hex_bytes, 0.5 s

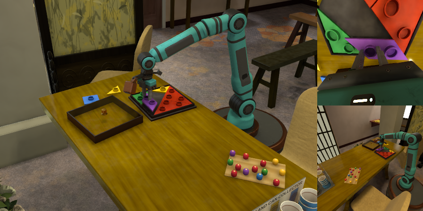R -69 970 1722, 0 100 0, 70 0 -71, 34. Base. Camera 1041, 0 51 86, 100 0 0

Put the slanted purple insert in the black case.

8017F9828800800800C29800800800
